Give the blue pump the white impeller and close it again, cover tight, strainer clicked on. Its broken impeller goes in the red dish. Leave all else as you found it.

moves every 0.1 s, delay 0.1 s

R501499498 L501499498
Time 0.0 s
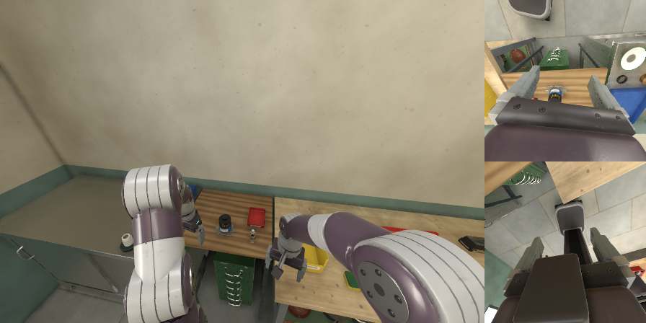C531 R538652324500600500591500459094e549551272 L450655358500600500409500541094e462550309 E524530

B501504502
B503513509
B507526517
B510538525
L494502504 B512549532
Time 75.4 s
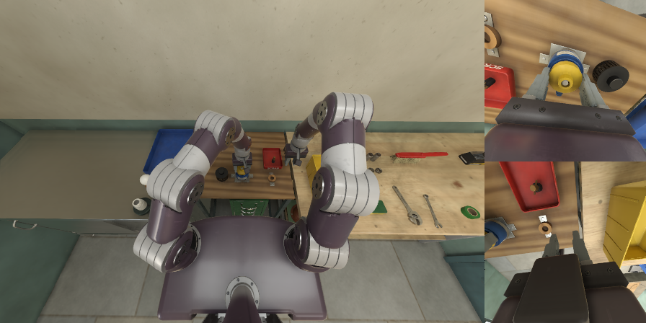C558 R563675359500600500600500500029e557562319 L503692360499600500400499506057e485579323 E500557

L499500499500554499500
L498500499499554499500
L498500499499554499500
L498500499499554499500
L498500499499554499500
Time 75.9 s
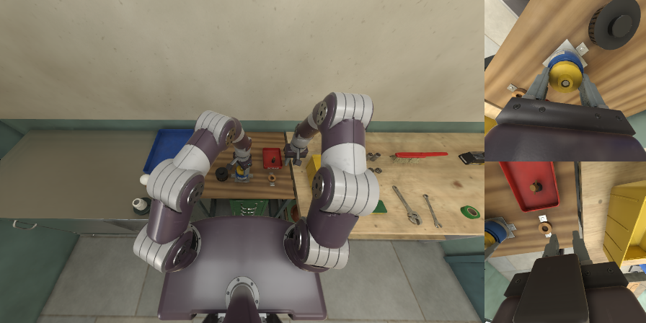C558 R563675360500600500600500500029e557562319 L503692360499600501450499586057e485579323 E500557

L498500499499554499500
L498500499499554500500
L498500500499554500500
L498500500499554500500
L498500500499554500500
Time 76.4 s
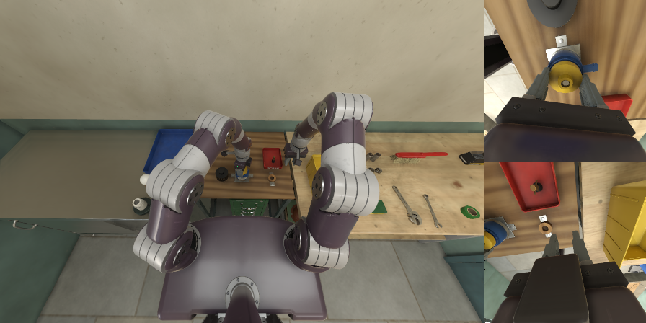C558 R563675360500600500600500500029e557562319 L503692360500600501544499590057e485578323 E500557

L498500500499554501500
L498500500499554501500
L498500501500550501500
L498500501500542501500
L498500501500530501500
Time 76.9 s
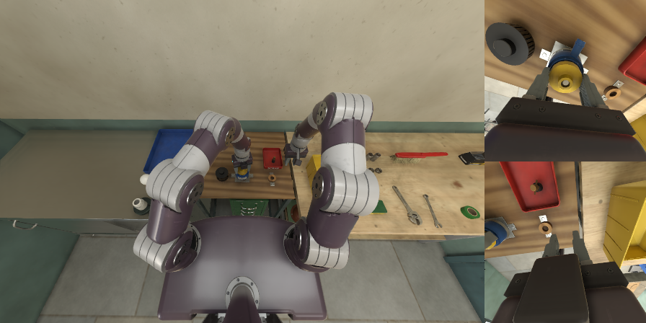C558 R563675360500600500600500500029e557562319 L503693359501600500599499515057e485579323 E500557

L498500501500515501500
hold
hold
L499499499500500500500
hold
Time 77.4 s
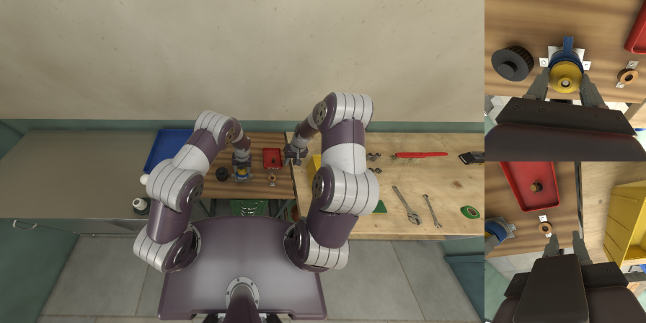C558 R563675360500600500600500500029e557562319 L503693359501600500599499487057e484579324 E500557

hold
hold
L499499499500500500510
hold
L499499500500499500500
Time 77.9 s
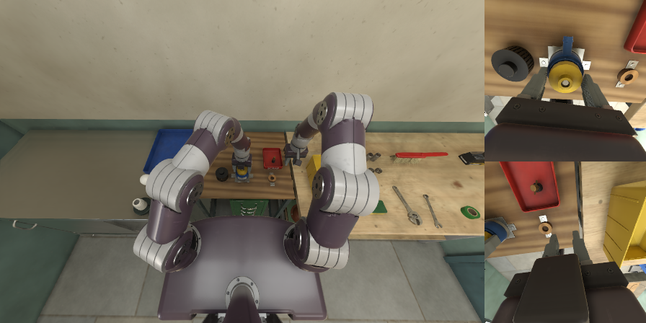C558 R563675359500600500600500500029e557562319 L503692359501600500599499487067e484578323 E500557

L499500500500488501500
L499500500500474501500
L499499500501459501500
L499499499501448500500
L499499499500442500500
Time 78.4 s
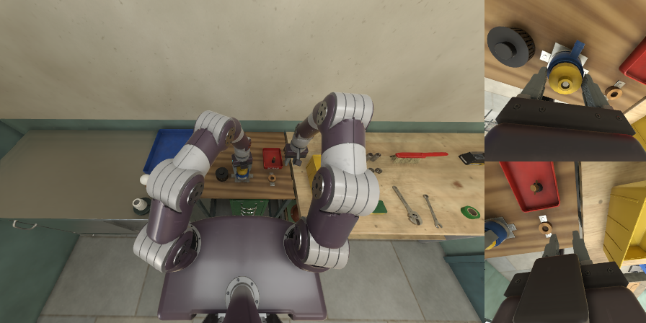C558 R563675359500600500600500500029e557562319 L503693359500600500595500530067e485579323 E500557

L499499499500440500500
L500499499500439500500
L500499499500439500500
L499499499500440500500
L499499499500440500500
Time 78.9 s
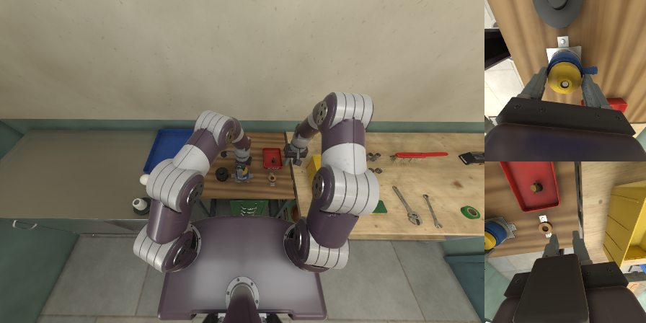C558 R563675359500600500600500500029e557562319 L503693360500600500517500598067e485579323 E500557

L499499499500440500500
L499499499500440501500
L499499499500439501500
L500499499500440500500
L500499499501440500500
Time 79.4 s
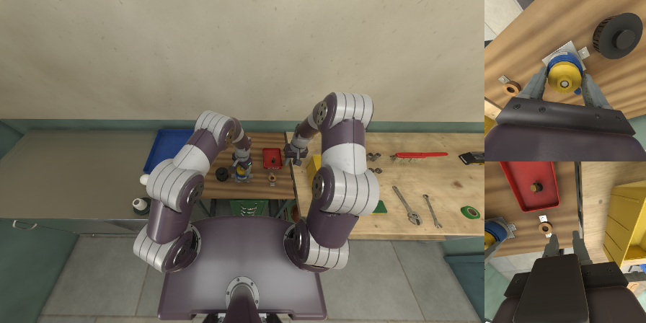C558 R563675359500600500600500500029e557562319 L503692360500600500420500560067e485579323 E500557

L499499499501440500500
L499499498500439500500
L499499499500440500500
L499499499500440500500
L499499499501440500500
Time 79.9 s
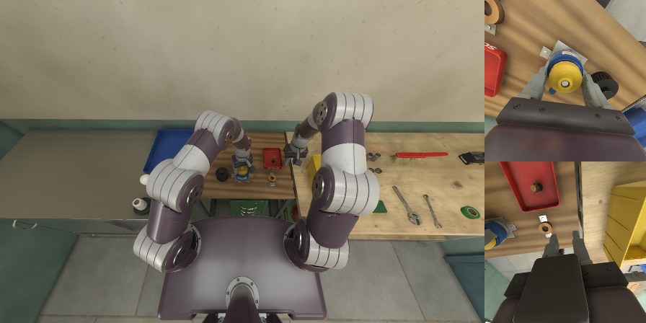C558 R563675359500600500600500500029e557562319 L503692360500600500410500457067e485579323 E500557

L499499499501446500500
L499499499500456500500
L499499499500473500500
L499500499500489500500
hold
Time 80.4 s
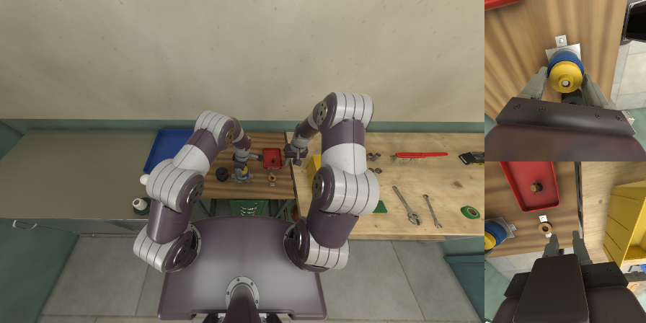C558 R563675359500600500600500500029e557562319 L503692360500600500464500407067e485579323 E500557

L500499499
L500499499500500500479
hold
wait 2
L499499500501501499500
L499499500501510499500
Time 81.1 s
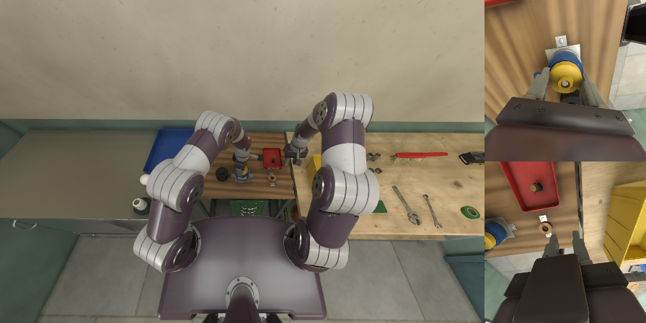C558 R563675359500600500600500500029e557562319 L503692359499600499464499407058e485579323 E500557

L499499500501522499500
L499499500501536499500
L499499500501547499500
L499499500501553499500
L499499500500555499500
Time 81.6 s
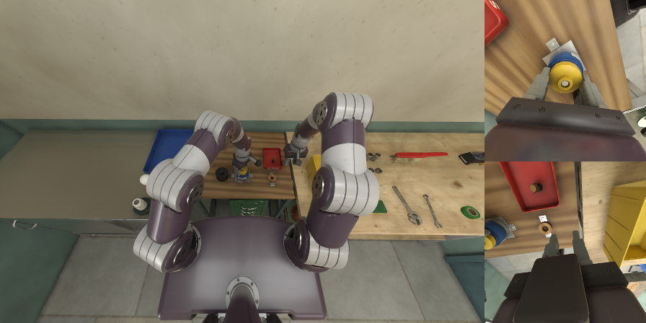C558 R563675359500600500600500500029e557562319 L503693359500600499425499434058e485579323 E500557

L499499499500555499500
L499499499500555499500
L499499499500555499500
L499499499500555499500
L499500499500555499500
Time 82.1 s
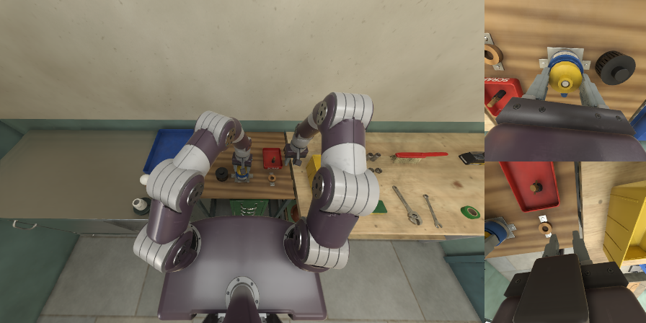C558 R563675359500600500600500500029e557562319 L503693359499600500404499527058e485579323 E500557

L499500499499554499500
L499500499499554499500
L499500499499555499500
L499500499499555499500
L499500499499554499500
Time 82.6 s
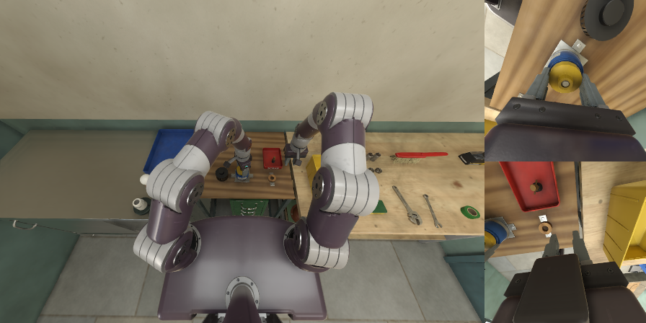C558 R563675360500600500600500500029e557562319 L503693360499600501469499595058e485579323 E500557

L499500499499554500500
L499500499499555500500
L499500499499555501500
L499500499499555501500
L499500500499551501500
